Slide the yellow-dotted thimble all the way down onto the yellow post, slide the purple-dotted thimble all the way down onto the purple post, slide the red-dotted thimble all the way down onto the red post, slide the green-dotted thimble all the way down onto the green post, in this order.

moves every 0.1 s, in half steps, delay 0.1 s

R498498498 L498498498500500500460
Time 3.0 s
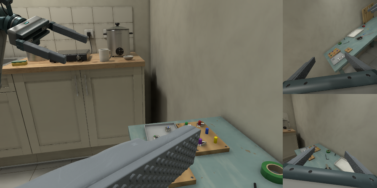C519 R522517263560522577578506438128e451574177 L451514399593536490477533409128e352566401

L514502494498500500460
L536510487496498502460
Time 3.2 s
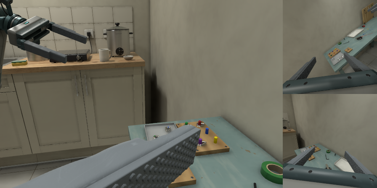C519 R522517263560522577578506438128e452574177 L451514399593536490477533409105e352566401

L570520479494496504460
L600534470492494506460
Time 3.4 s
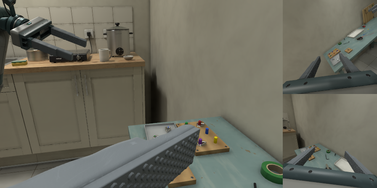C519 R522517263560522577578506438128e452574177 L454515398592537490477532408067e352566401

L619544466490492508479
L627552462490492508500
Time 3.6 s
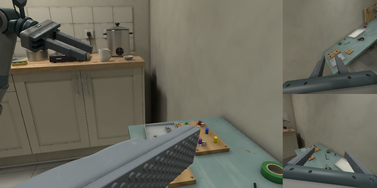C519 R522517263560522577578506438128e452574177 L460517397592538490478530407041e356565403

L627556462488492508500
L627558462488492508500
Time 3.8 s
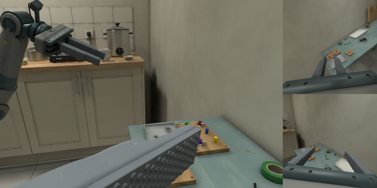C519 R522517263560522577578506438128e452574177 L473523393591541491479526406031e361564404

L625562462488490508500e602520478
L625566462488490508500e605528464
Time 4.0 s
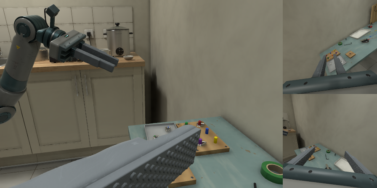C519 R522517263560522577578506438128e452574177 L484528391590543492481522404031e368564404

L625570462488490508500
L623572462488492508500
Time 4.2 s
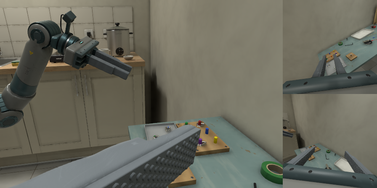C519 R522517263560522577578506437128e452574177 L494533388589545493483518403031e377566402

L621574462488492508500
L621576464490490506500
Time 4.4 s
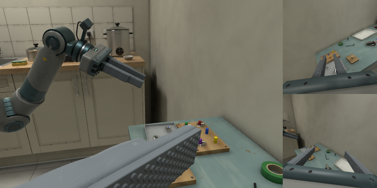C519 R522517263560522577578506437128e452574177 L504539385588547493485514402031e385569398

L619580464490490506500
L617584466488490508500
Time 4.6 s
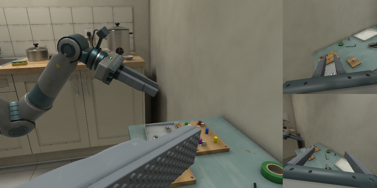C519 R522517263560522577578506437128e452574177 L514546382587548494487511401031e392571393

L614588468488490508500
L610594470488490508500e577524423
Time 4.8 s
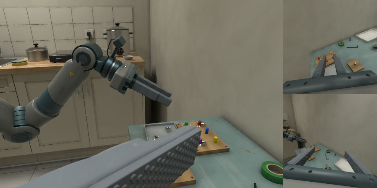C519 R522517263560522577578506437128e452574177 L524553380586550495490507401031e399573388

L596592475490490506500
L576586479492492506500
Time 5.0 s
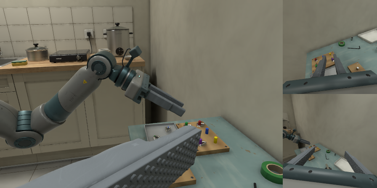C519 R522517263560522577578506438128e452574177 L531558378585552495492505400031e405575383

L552566487494494504500
L528542494
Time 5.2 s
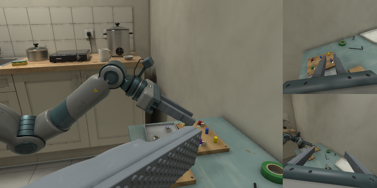C519 R522517263560522577578506438128e452574177 L539568376584554496494501400031e409576377

L512520498
L504508498498498500500
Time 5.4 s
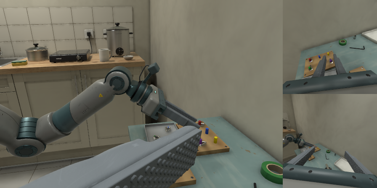C519 R522517263560522577578506438128e452574177 L541571375584554496495500400031e411577375

L500502498
hold
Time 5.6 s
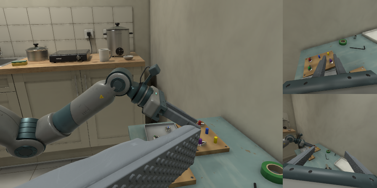C519 R522517263560522577578506438128e452574177 L542572375584554496495500400031e411577374

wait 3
L496496500
hold
hold
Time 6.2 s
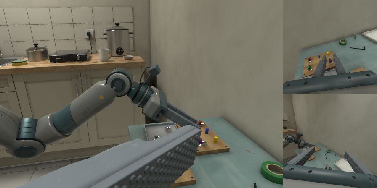C519 R522517263560522577578506438128e452574177 L542572375584554496496500400031e411577374

L498496498
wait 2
L522526498502500500500
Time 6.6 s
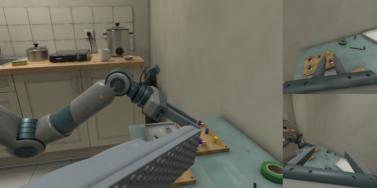C519 R522517263560522577578506438128e452574177 L541572375584554496496500400031e411577374

L540554499
L540568499
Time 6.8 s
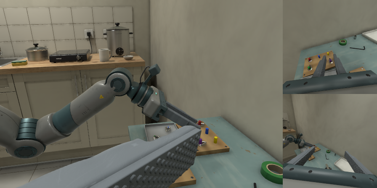C519 R522517263560522577578506438128e452574177 L542572375584554496496500400031e411577374

L524560500
L506544500
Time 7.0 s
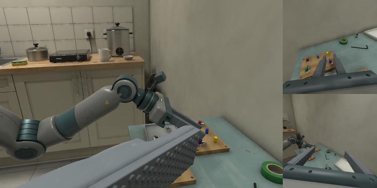C519 R522517263560522577578506438128e452574177 L545577375584555496496500400031e413578372

L498528498
L498514500
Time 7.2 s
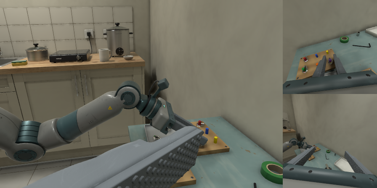C519 R522517263560522577578506438128e452574177 L547582375584555497496500400031e412578371

hold
hold
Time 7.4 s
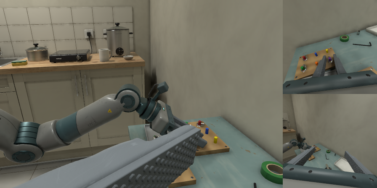C519 R522517263560522577578506438128e452574177 L547584375584554497496500400031e412579371

hold
hold
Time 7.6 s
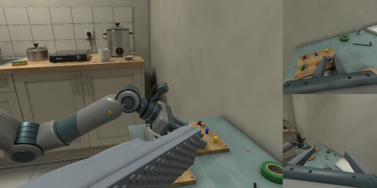C519 R522517263560522577578506438128e452574177 L547585375584554497496500400031e412579371

L498498498500500500469
hold
hold
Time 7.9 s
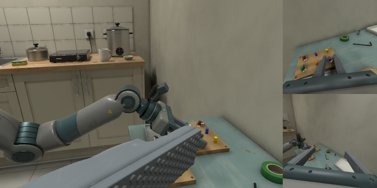C519 R522517263560522577578506438128e452574177 L547585375584554497496500400030e412579371

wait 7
L498488498
L498476498
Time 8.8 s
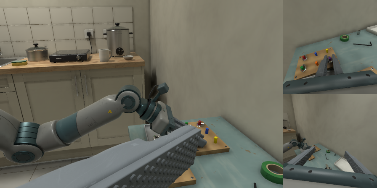C519 R522517263560522577578506438128e452574177 L547585375584554497496500400020e412579371

L500462498
L502452498
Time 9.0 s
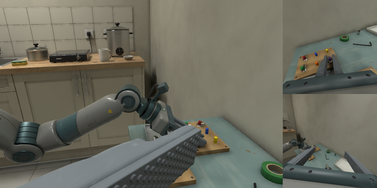C519 R522517263560522577578506438128e452574177 L547584375584555497496501400020e412579371

L512454500
L528464504
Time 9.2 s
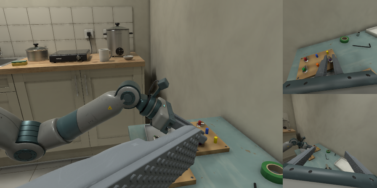C519 R522517263560522577578506438128e452574177 L547580375584554497496500400020e413578372

L552482509
L570496513
